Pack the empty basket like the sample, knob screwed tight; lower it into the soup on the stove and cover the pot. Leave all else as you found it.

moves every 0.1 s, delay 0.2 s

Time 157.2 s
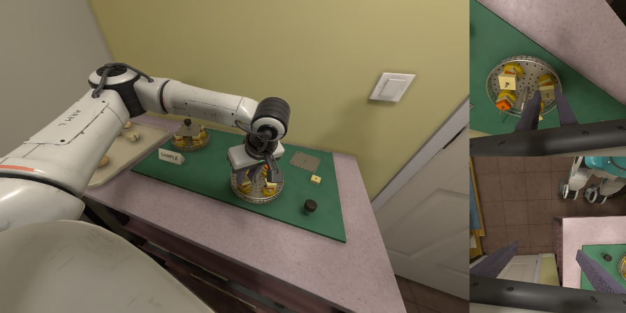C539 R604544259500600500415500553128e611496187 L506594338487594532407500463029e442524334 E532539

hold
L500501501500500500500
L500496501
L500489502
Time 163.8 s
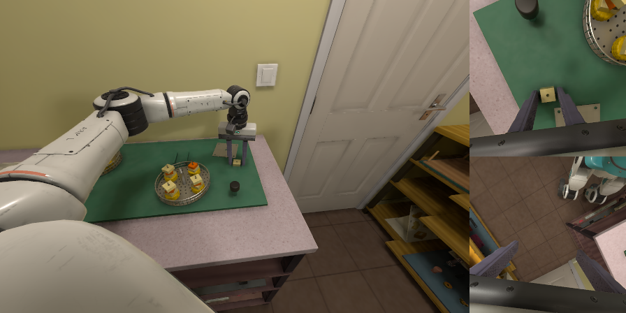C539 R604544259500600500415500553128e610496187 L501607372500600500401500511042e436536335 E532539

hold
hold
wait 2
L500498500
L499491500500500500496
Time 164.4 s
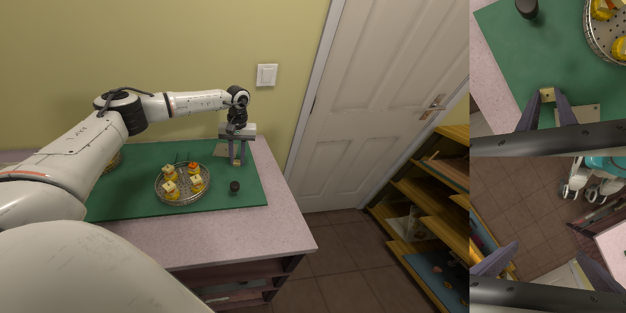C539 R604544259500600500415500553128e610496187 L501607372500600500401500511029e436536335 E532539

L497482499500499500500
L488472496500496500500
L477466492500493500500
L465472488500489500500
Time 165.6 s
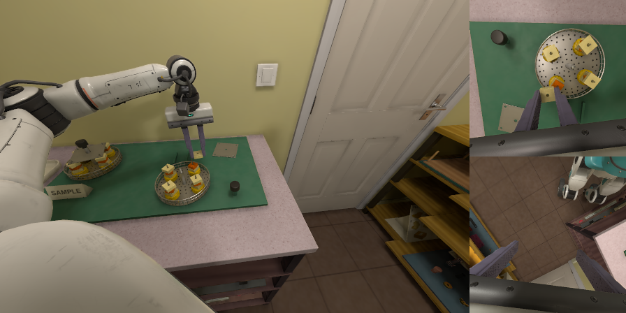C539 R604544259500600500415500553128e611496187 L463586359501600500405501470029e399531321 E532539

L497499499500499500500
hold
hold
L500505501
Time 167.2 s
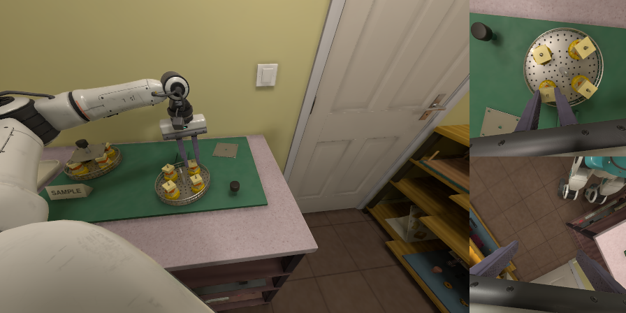C539 R604544259500600500415500553128e610496187 L460595358500600500406500467029e396534319 E532539

L500502501500500500510
L500502501500500500509
hold
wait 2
L500501500
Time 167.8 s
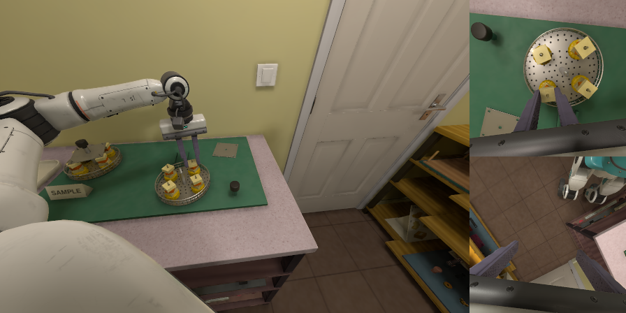C539 R604544259500600500415500553128e610496187 L460595358500600500406500467038e396534319 E532539

L500495499
L500485500
L500478500
L500476500
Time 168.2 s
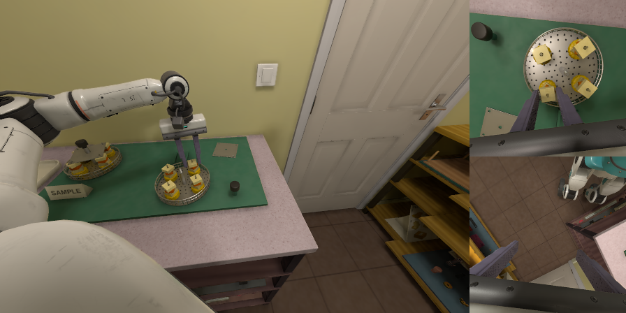C539 R604544259500600500415500553128e610496187 L460593358500600500406500467038e397533319 E532539

L500482500e501492500
L500492500
hold
hold
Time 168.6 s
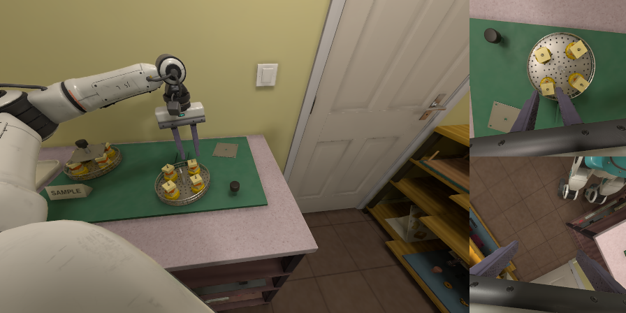C539 R604544259500600500415500553128e610496187 L460585358500600500406500467038e397531319 E532539

hold
hold
L503492503500501500540
L506487508500503500540
L515497520500507500540
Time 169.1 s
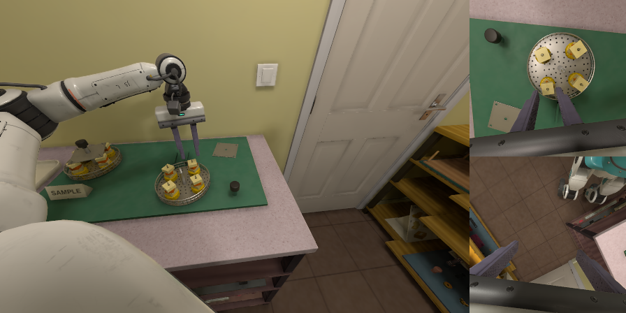C539 R604544259500600500415500553128e611496187 L460584359500600500405500467038e398530320 E532539

L524510532500511500540
L528518538500513500540
L528520539501514500536
L528520538501514500500
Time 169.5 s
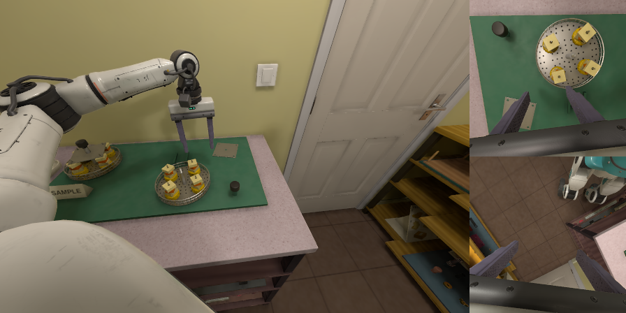C539 R604544259500600500415500553128e610496187 L468585369500600499402500479091e406529325 E532539

L528520538501514500500
L528521538501514500500
L526520537501513500500
L520515529502510500500
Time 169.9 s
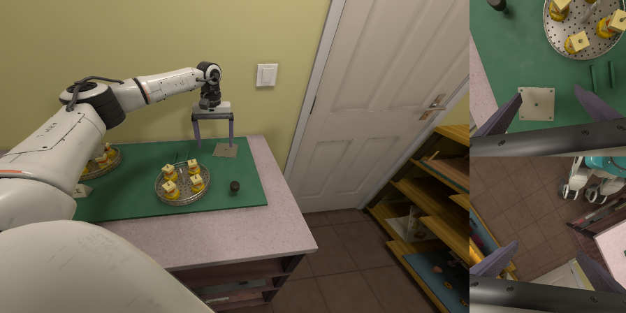C539 R604544259500600500415500553128e610496187 L482595387500600499400500503115e431532334 E532539

L514509519502507500500
L506504510
hold
L500500501
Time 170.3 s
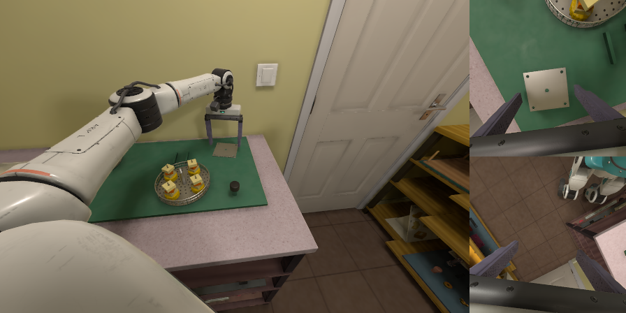C539 R604544259500600500415500553128e610496187 L489600396500600499401500514115e446534335 E532539

hold
L500501500
L500508500
L501515499
L501517500500501499500
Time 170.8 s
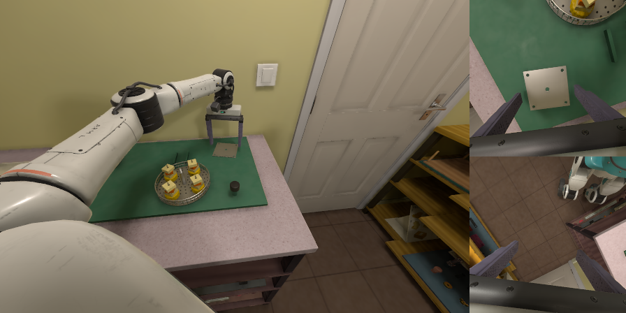C539 R604544259500600500415500553128e610496187 L489600396500600500401500514115e446535335 E532539

L500516500
L500509500500500500500
hold
hold
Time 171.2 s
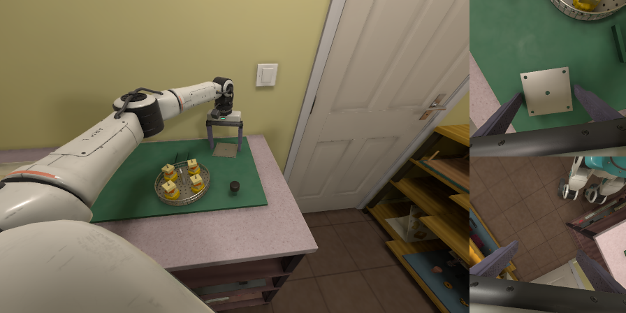C539 R604544259500600500415500553128e610496187 L489607396501600500401500515115e445538335 E532539

L500500500
L500500500500500500484
hold
hold
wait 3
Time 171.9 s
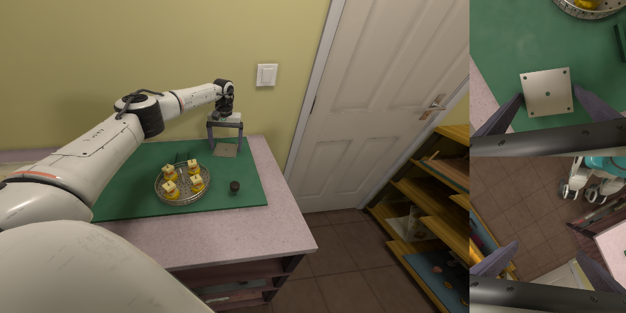C539 R604544259500600500415500553128e610496187 L489607396500600500401500515109e445538335 E532539

L500499500
L501493498500500500495
L502484494
L507477483500499500500
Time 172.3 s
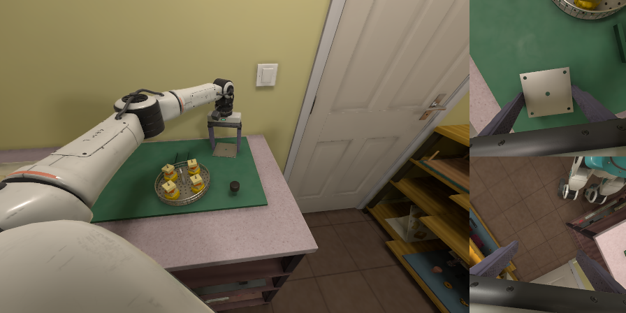C539 R604544259500600500415500553128e610496187 L489606396500600500401500515103e445537335 E532539

L512474471500498500500e478484497
L514475463499498500500
L515477459499498500500
L516479458499498500500
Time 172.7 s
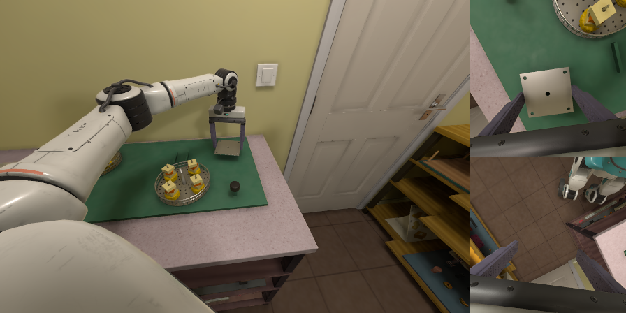C539 R604544259500600500415500553128e611496187 L493596385500600501401500512103e437532334 E532539

L516479459499498500500
L516478459499498500500
L516478459499498499500
L516479459499498500500
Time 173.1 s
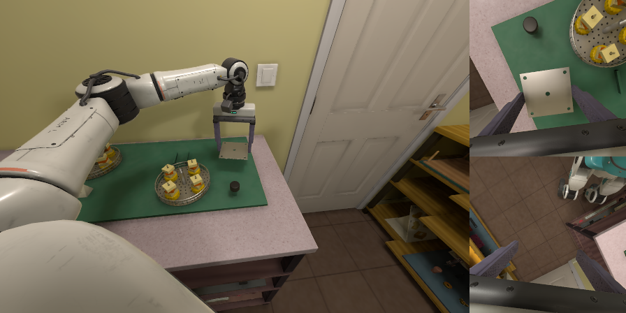C539 R604544259500600500415500553128e610496187 L500587366500600501400500509103e433527333 E532539

L515480461499498500500
L512484470
L508490481499499500500
L504495491
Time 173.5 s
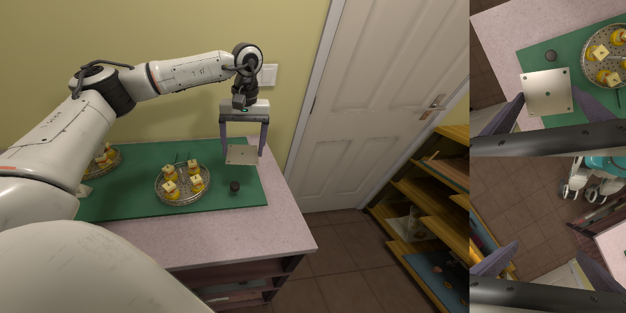C539 R604544259500600500415500553128e610496187 L506578350500600501400500507103e434524333 E532539

hold
hold
hold
B500500504
B500500516
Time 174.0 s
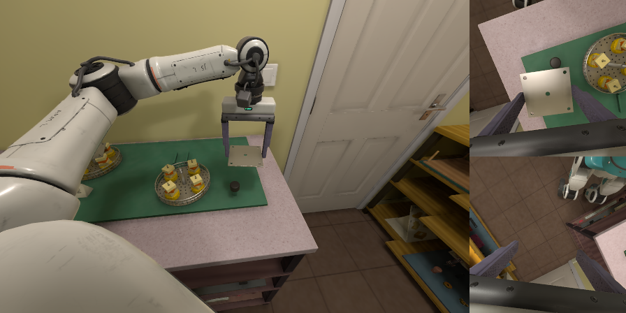C539 R604544259500600500415500553128e610496187 L507577348500600500400500506103e435523333 E532539

B500500531
R499500501 L498500501 B500500546
R499500502 B500500557
L499500500 B500500565
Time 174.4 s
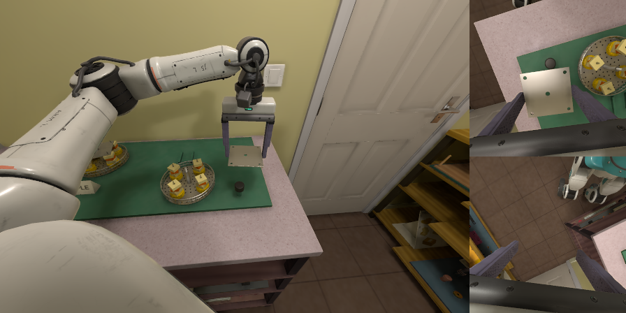C539 R604544259500600500415500553128e611496189 L507577348500600500400500506103e432523332 E532539

L499500500 B500500567
B500500565
B500500558
B500500548
